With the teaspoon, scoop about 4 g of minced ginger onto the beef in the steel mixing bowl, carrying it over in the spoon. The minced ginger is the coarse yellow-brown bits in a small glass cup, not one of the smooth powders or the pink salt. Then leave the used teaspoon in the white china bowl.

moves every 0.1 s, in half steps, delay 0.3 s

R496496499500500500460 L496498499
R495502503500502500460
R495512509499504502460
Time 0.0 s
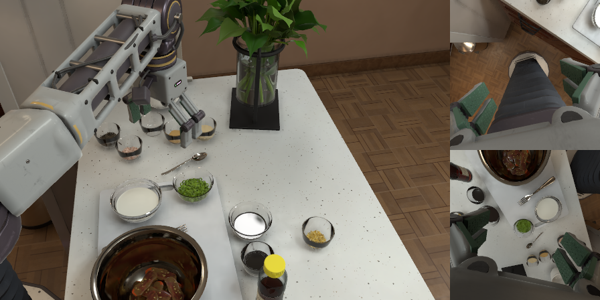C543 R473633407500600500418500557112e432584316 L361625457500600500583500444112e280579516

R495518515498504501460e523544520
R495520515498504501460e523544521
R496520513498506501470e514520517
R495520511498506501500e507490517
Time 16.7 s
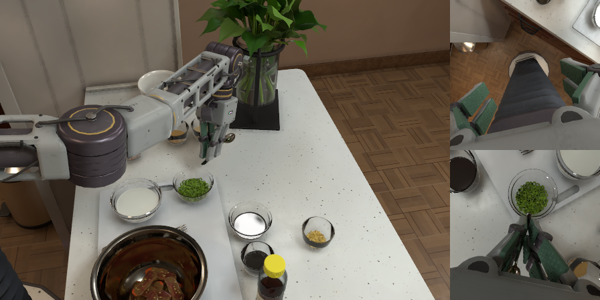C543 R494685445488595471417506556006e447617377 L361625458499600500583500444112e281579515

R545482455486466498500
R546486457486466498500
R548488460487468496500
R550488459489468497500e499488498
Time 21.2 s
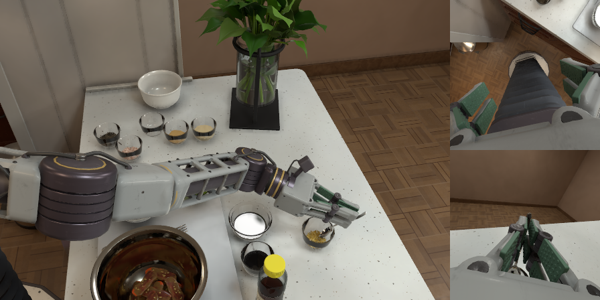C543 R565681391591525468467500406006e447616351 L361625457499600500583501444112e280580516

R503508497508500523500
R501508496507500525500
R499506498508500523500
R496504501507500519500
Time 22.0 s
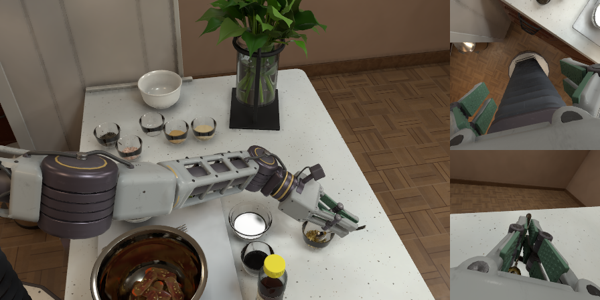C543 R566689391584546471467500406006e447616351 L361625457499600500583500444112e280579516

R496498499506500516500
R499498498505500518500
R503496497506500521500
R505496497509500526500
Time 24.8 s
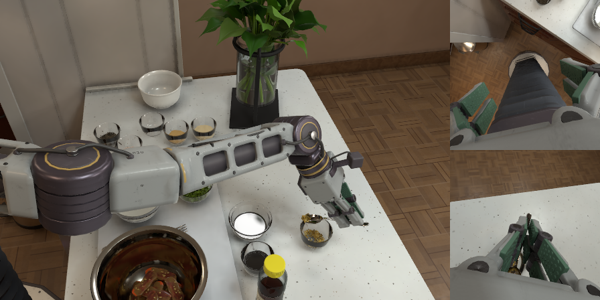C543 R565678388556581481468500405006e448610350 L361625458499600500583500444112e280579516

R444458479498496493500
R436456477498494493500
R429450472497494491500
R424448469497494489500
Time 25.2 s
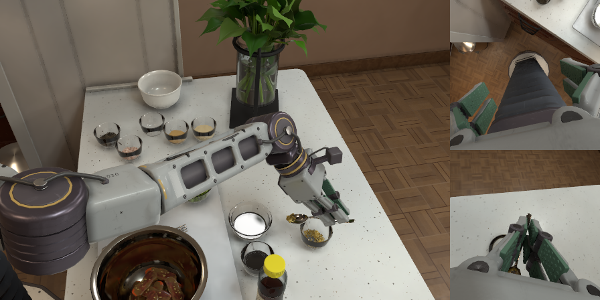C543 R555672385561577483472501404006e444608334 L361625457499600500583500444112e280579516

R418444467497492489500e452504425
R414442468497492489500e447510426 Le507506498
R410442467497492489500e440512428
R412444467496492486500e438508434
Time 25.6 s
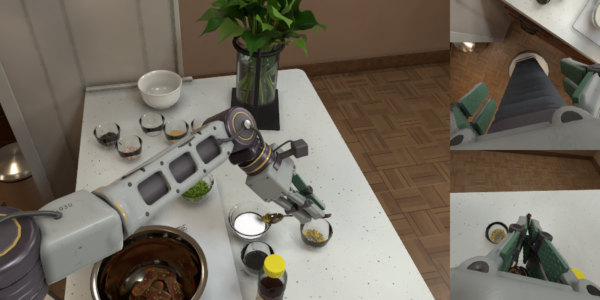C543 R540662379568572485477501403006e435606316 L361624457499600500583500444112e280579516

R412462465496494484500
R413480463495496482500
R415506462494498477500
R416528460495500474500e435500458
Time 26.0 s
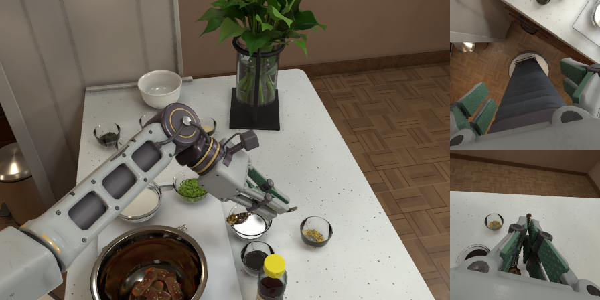C543 R521650373576564488483501401006e421608299 L361624457499600500583500444112e280580516

R418540461496500472500e438498463
R419542465497500470500e448492472 Le504502499
R423536473497500470500e473474486
R429530479495500467500e505454504
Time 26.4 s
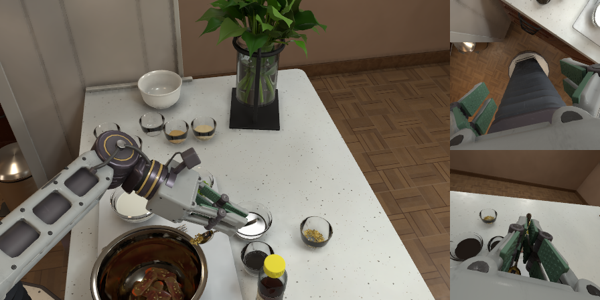C543 R503653365586549486484500401006e406608288 L361625458499600500583500444112e281580516

R437524487496500465500e532458518
R445514496496500465500
R451498498496502463500
R453482496494502463500
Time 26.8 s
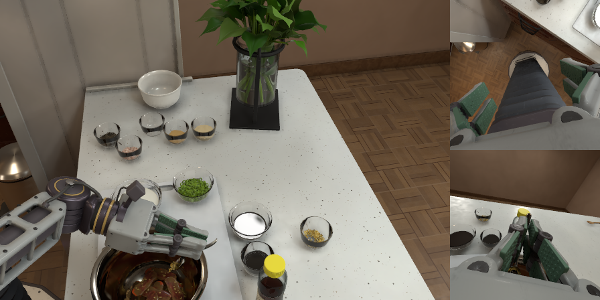C543 R487662359595526485485500401006e398602284 L361624457500600500583500444112e281580516

R454468494495502461500
R458462494496502463500
R472472496497502476500
R492488500
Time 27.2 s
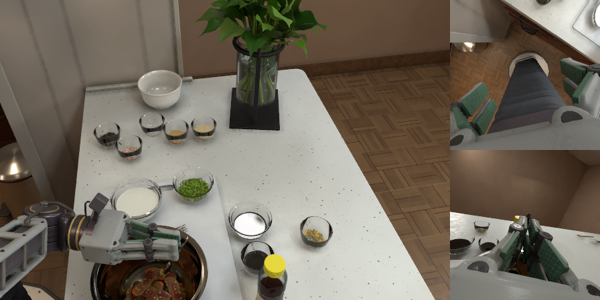C543 R475660359599496485485500401006e408600289 L361625457499600500583500444112e281580516

R515508500499502510500
R530524503503500526500e484504491
R539522503505500533500e471500479
R538506505505498533500
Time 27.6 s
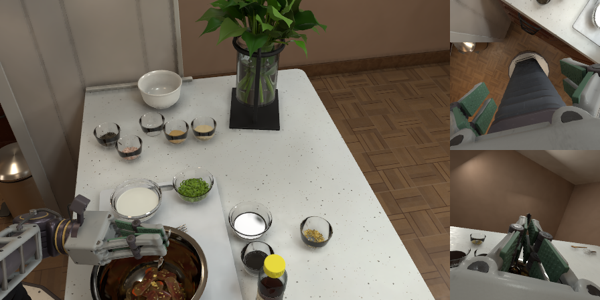C543 R472657359598486485485500401006e410601291 L361624457500600500583500444112e281580516

R543476509502498530500
R550450513501498523500
R560438524503496518500
R567438535502496515500e509514505
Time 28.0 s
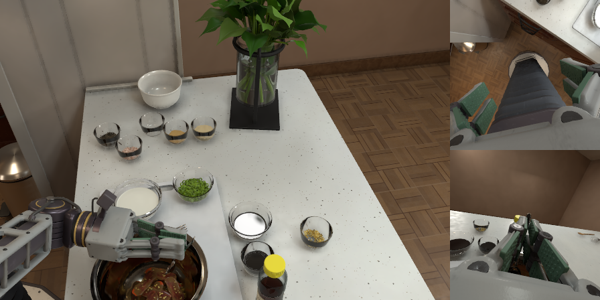C543 R481661360598510484484500401006e405600287 L361624457499600500583500444112e281580516

R571442540501498511500e531520516
R573446543500498508500e544518526
R573464541500498508500
R576486539501498511500
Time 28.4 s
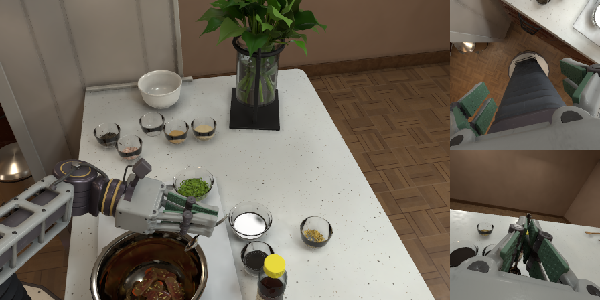C543 R496649365596523486486499401006e402601286 L361625457500600500583500444112e281580516

R579510536501498511500
R580528532501498511500
R581540529501498511500
R581544529501498511500
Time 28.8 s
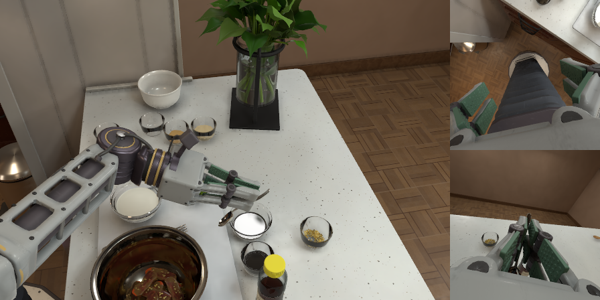C543 R513644374594531487487499401006e413603292 L361625457499600500583500444112e281580516

R583546529500498513500
R581546529500498513500
R581546530501496511500
R581546530501496511500
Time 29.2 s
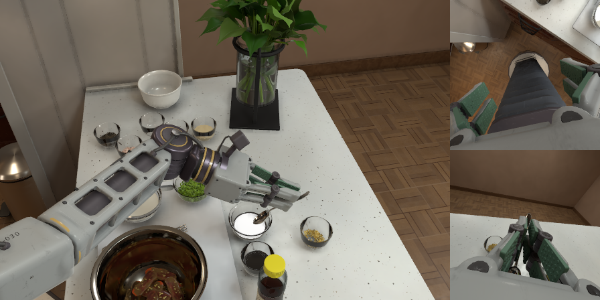C543 R532653380591539488488499401006e425605303 L361625457500600500583500444112e281580516

R581548529500498513500
R579546528500498513500
R573544528501498511500e539512587
R566540524502498509500
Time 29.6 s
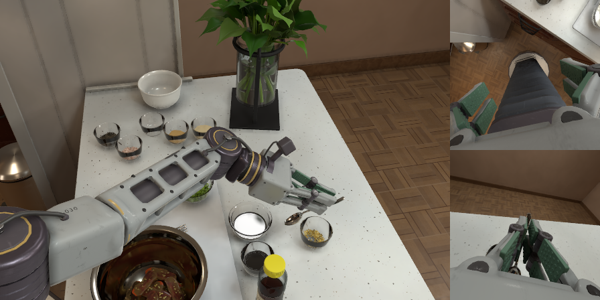C543 R551664387588547490490499401006e436607317 L361625457500600500583500444112e281580516

R551524519500498506500
R521512506
hold
hold
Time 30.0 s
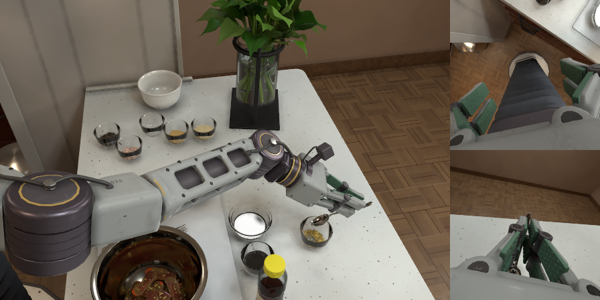C543 R568673393584554492491499400006e444610335 L361624458500600500583500444112e280580516

hold
hold
R498498501
R499500502
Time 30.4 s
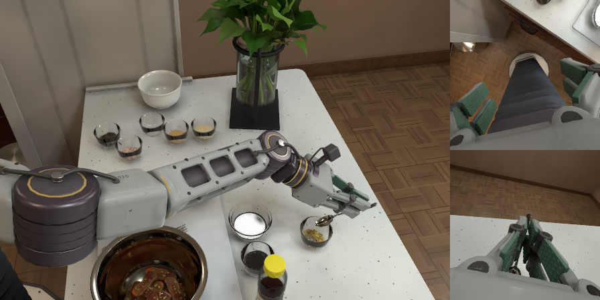C543 R569674393583555492491499400006e445611338 L361624457500600500583500444112e280580516

R499502502
hold
hold
hold
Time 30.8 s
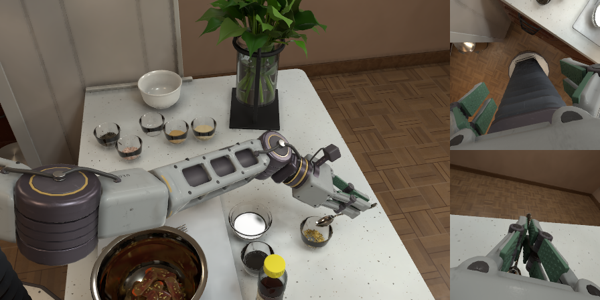C543 R570675393583555492491499400006e445611339 L361625458499600500583500444112e280580516

R489494497498502485500
R480494496497502470500
R476496497497502461500
R476498497497502461500
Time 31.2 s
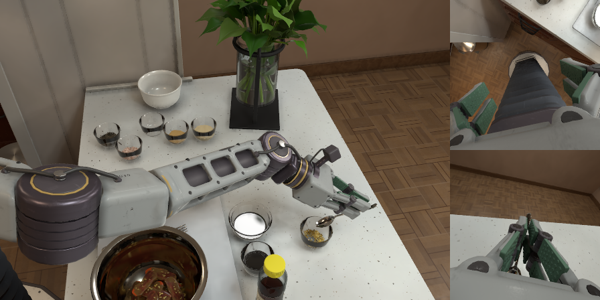C543 R570675393584554492491499400006e445611339 L361625457499600500583500444112e280580516

R478506498498502464500
R480514498497500468500
R482526499497500476500
R484532497498500485500
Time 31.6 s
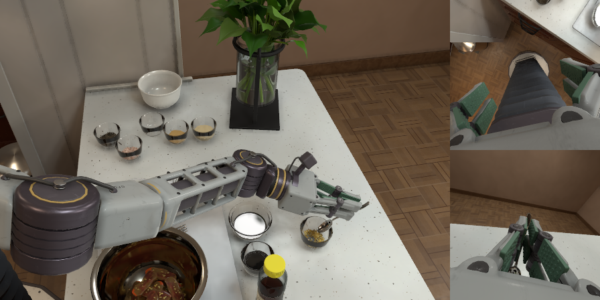C543 R565675393595529489489498401006e444613337 L361624457499600500583500444112e280580516

R490528497500502492500
R497520497498504499500
R501512496495510511500
R503508497490516518500
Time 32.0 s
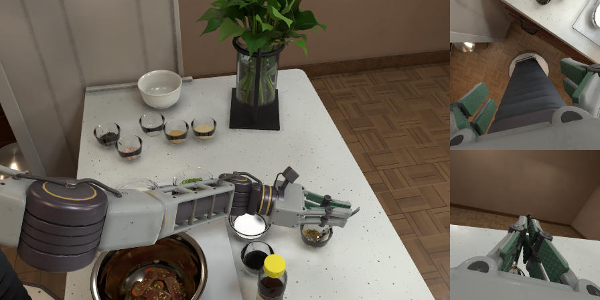C543 R562682392598514488489498401006e445618340 L361625458499600500583500444112e281580516

R503506497487522521500e509504547
R502504499485524523500
R501504502483524522500
R501504502483526522500
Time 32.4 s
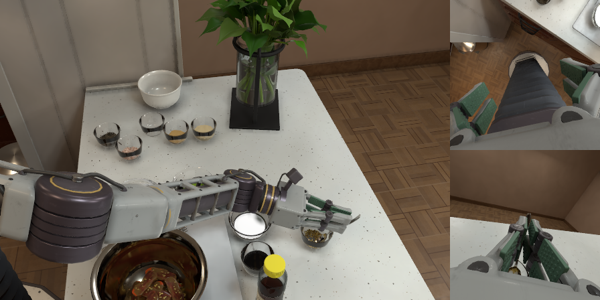C543 R563686392595521479480492402006e446619344 L361624457500600500583500444112e280580516

R501502504482524518500
R498502506483522516500
R495502509483518514500
R494500513488514511500
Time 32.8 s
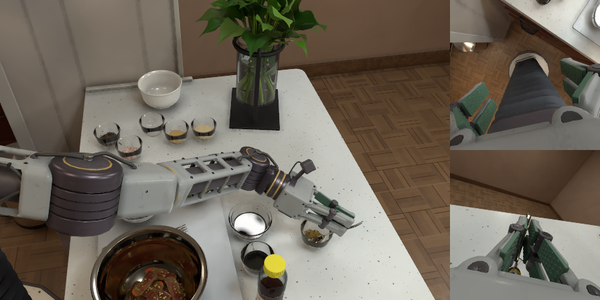C543 R565688392585533458465476409006e447621356 L361625458499600500583500444112e281580516

R494498513496506507500
R495496511503498505500
R495494509507492504500
R496494507511490503500
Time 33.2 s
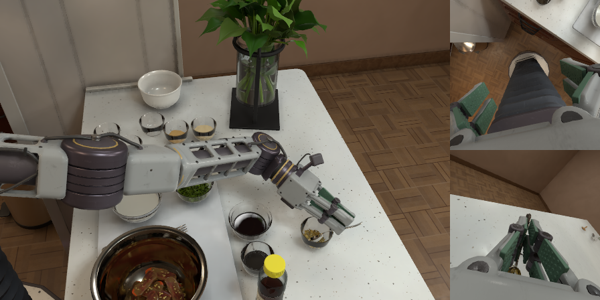C543 R565689395576536445458463417006e446625371 L361625458499600500583500444112e281580516

R496494507515486505500
R496494505519484508500
R499494502521484513500
R502494501522484517500
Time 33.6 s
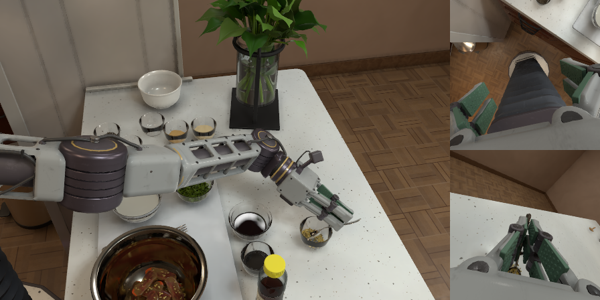C543 R565689397577542452464467413006e447624369 L361624457499600500583500444112e281580516

R505496497520486523500
R506496495517490526500
R507496498517492528500
R506492500519492529500
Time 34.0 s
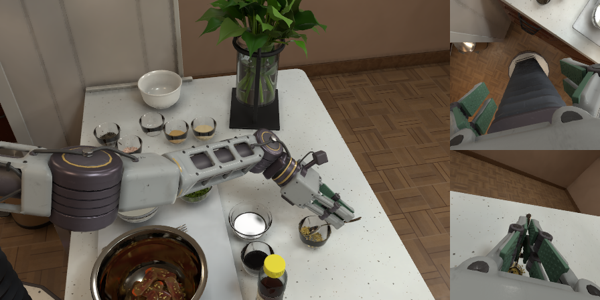C543 R566689398577556469477479405006e448620358 L361625457499600500583500444112e281580516

R502480499521490519500
R499466496522490511500
R502456492517492507500
R504452493513494506500e501484496
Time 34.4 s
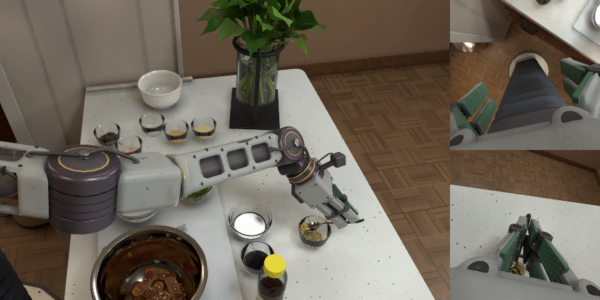C543 R568689397565574483487489401006e448618356 L361625458499600500583500444112e281580516

R501466496
R499484498502500501500
hold
hold
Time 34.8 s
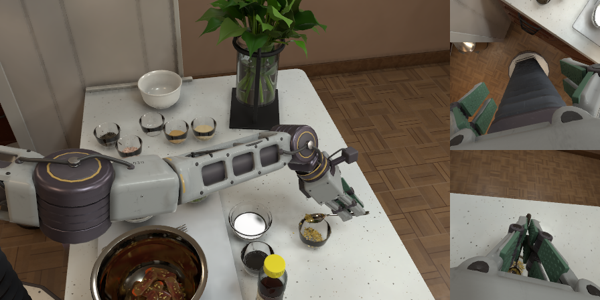C543 R569681396562578496493500400006e447614350 L361624457500600500583500444112e280580516

hold
hold
hold
R492492498
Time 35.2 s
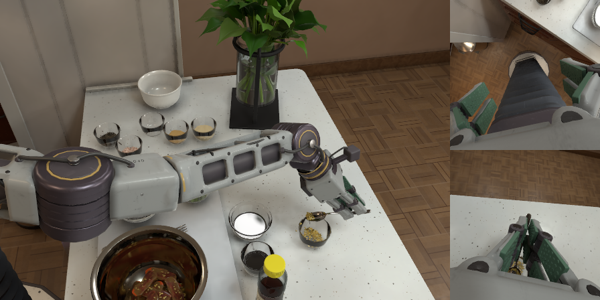C543 R569681397562578496493500400006e447614350 L361625458499600500583500444112e280580516

R492492498
hold
hold
R476484491499500498500
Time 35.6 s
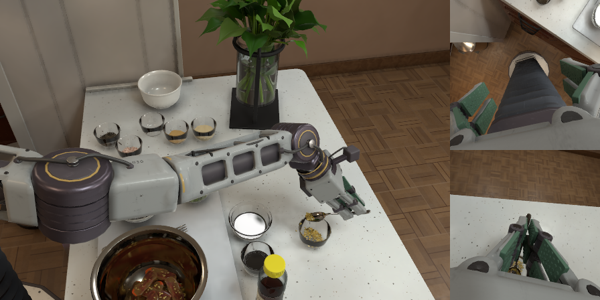C543 R569680396562578496493500400006e447614349 L361625457499600500583500444112e280580516

R455472482500498494500
R446466478500498494500
R442466478500498494500
R436462477500498494500
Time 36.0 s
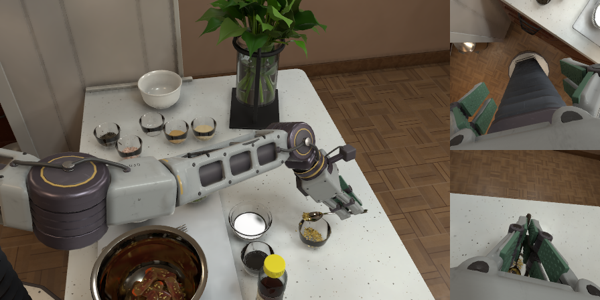C543 R566679395563577495493500400006e447613346 L361625458499600500583500444112e280580516

R431460473500498494500
R423458471500498492500
R416454468500498492500
R410450467499498489500
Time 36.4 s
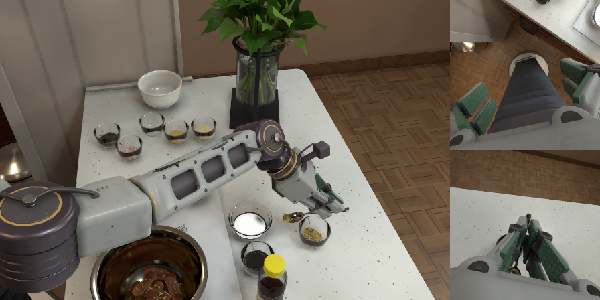C543 R553672390568574496495500400006e442609328 L361624457499600500583500444112e280580516

R407448464499498489500e449490426
R407450464499498489500
R406450466499496489500
R407462464500498487500
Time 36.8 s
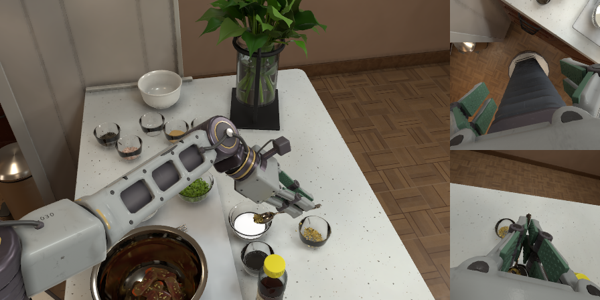C543 R535663384573568497496500400006e432604311 L361625457499600500583500444112e280580516

R409478462498498485500
R414498460498500480500e436492449
R416520458499500475500e439498459
R420530461500500473500
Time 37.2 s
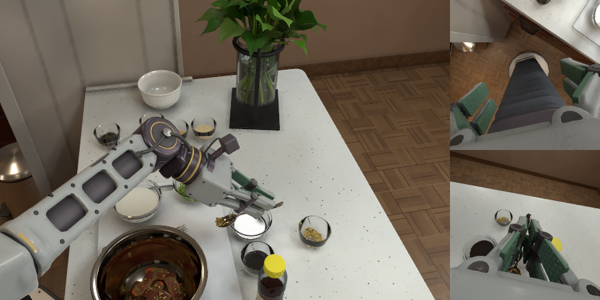C543 R515654377579561498498500400006e417601296 L361624457499600500583500444112e281580516

R424532462499500475500
R427530466499500475500
R431524471500500471500e490482499
R436514477499502468500e507480504
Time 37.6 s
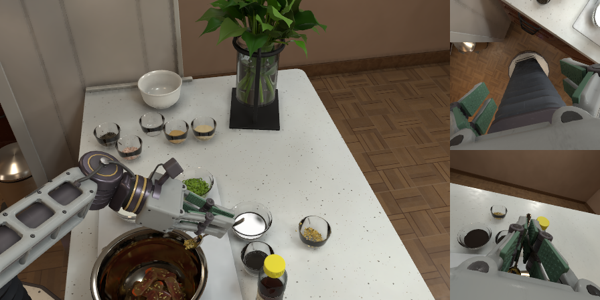C543 R498659368589545498499498400006e403599286 L361625457499600500583500444112e281580516

R444502485500502466500e520494510
R452490492499500462500e526510512
R456478495499500462500
R457472498501502463500
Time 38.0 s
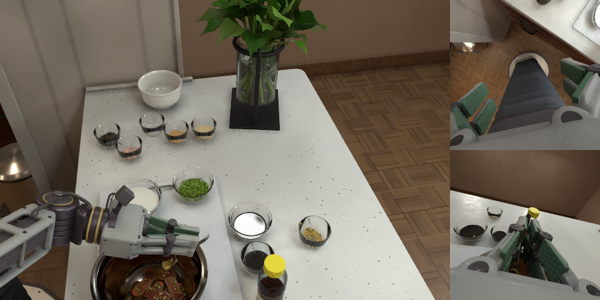C543 R483664363597524497498498400006e399595284 L361624457499600500583500444112e281580516

R458468500499502460500
R461466503499502462500
R476476503499502477500
R494492500500502494500
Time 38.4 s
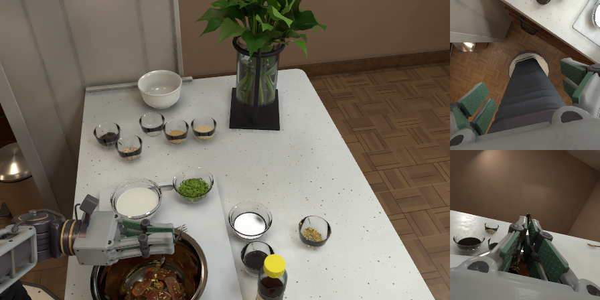C543 R474660362600496498498498400006e403597287 L361625457499600500583500444112e281580516

R515508498500500513500
R528520496500500527500
R535520496500504534500e468496480
R537512496501506532500
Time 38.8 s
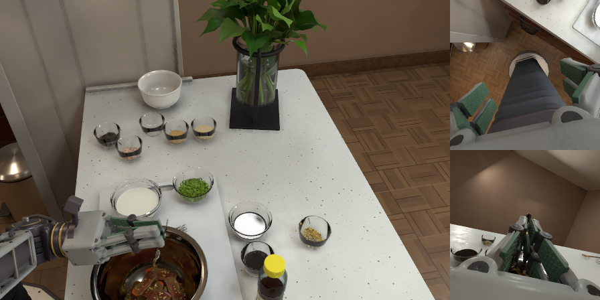C543 R470657363599484497497497400006e409599290 L361625458499600500583500444112e281580516

R540492499504510528500
R544472505506516523500
R555460519505516518500
R564452530504514514500
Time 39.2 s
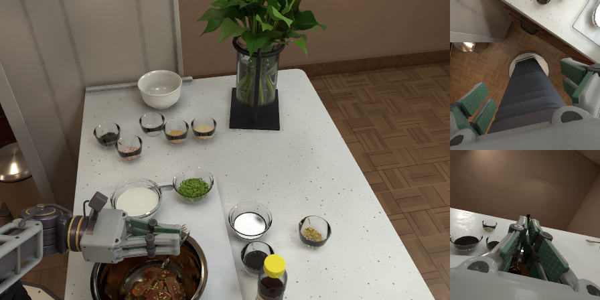C543 R479661362600507493494498400006e403598287 L361625457499600500583500444112e281580516

R571450536505512510500e546530528
R572452538504512507500e554528535
R575466537503512509500e562522544
R578484534503512509500
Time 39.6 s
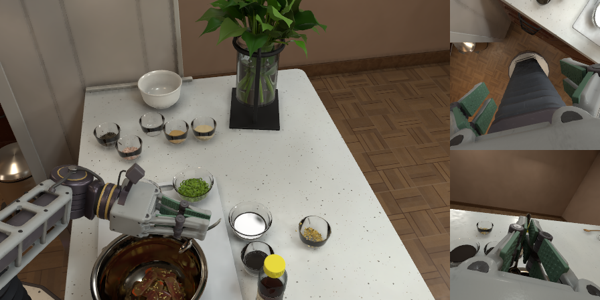C543 R492653366596521483482501402006e406601288 L361625458500600500583500444112e281580516

R579508528503512509500
R582524525503512509500
R583534523505512510500
R585538521505512512500
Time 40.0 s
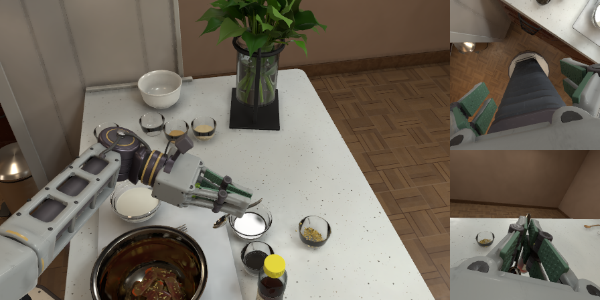C543 R510648374592528474473502404006e419606297 L361625457499600500583500444112e281580516

R584540521505512512500
R583540523505512512500
R582540520503512509500
R580540520503512509500
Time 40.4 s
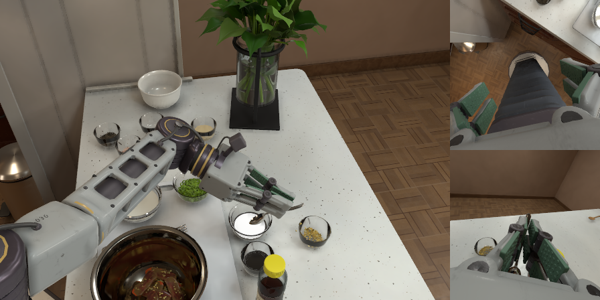C543 R530656379587537466463503407006e432607311 L361625458499600500583500444112e281580516

R571536519503510509500
R566532518503510509500
R561530514504508507500
R553524512503508505500e517510582
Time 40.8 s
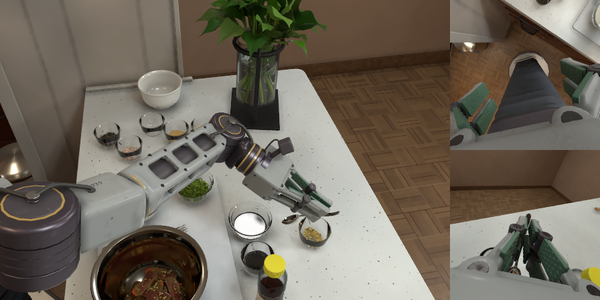C543 R548665383580545459454502411006e442609329 L361625458500600500583500444112e281580516

R545522509503506505500e515512582
R545520511503506505500
R528514504501504504500
R508504500
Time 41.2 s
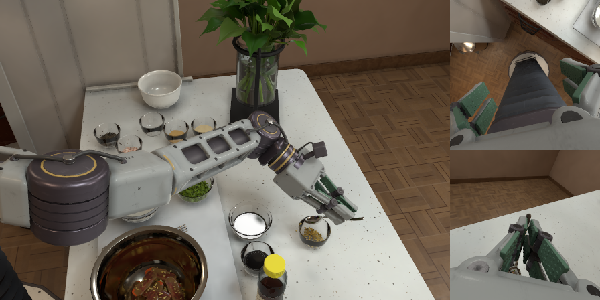C543 R562672387574551455447502415006e447611346 L361625457499600500583500444112e281580516

R497498495
hold
hold
hold
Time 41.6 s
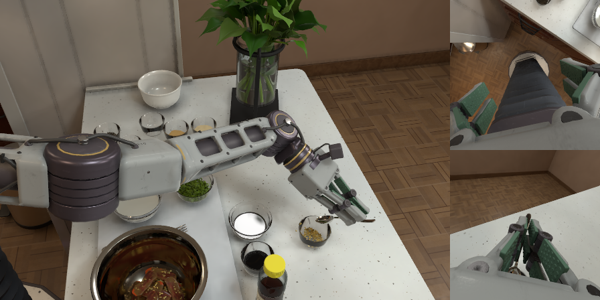C543 R567675388571553454445501416006e448613357 L361625458499600500583500444112e281580516

hold
hold
hold
hold
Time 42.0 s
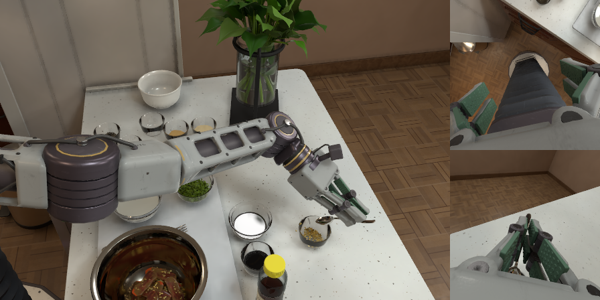C543 R567675388571553454445501416006e448613357 L361624457499600500583500444112e281580516

hold
hold
hold
hold
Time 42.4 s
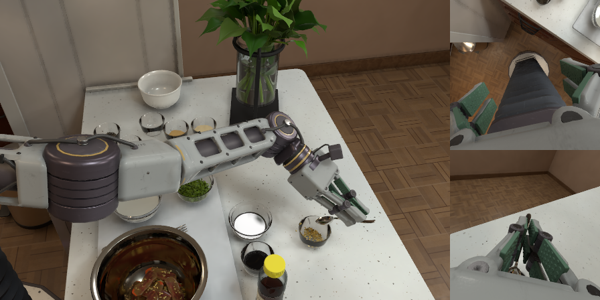C543 R567675388571553454445501416006e448613357 L361625458499600500583500444112e281580516

hold
hold
hold
hold
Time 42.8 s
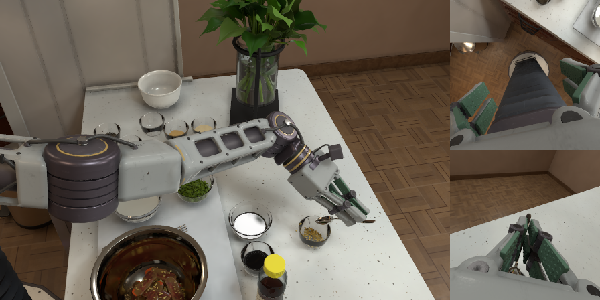C543 R567675388571553454445501416006e448613357 L361625458499600500583500444112e281580516

hold
hold
hold
hold
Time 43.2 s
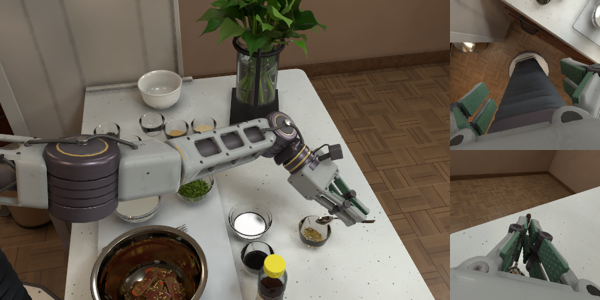C543 R567675388571553454445501416006e448613357 L361625457499600500583500444112e281580516

hold
hold
hold
hold
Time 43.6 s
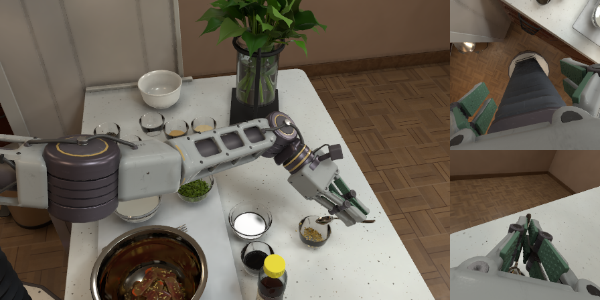C543 R567675388571553454445501416006e448613357 L361625458499600500583500444112e281580516

hold
hold
hold
R491494503492500485500
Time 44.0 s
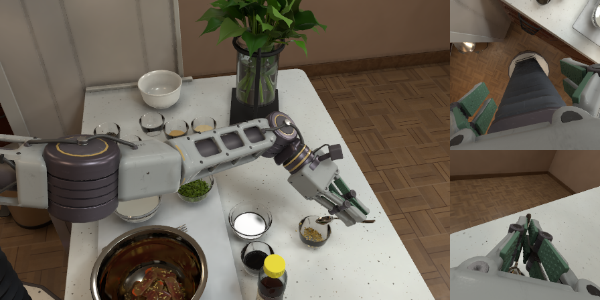C543 R567675388571553454445501416006e448613357 L361625458499600500583500444112e281580516

R485496508485498473500
R482498511481498467500
R483500509481498467500
R482508511482500470500
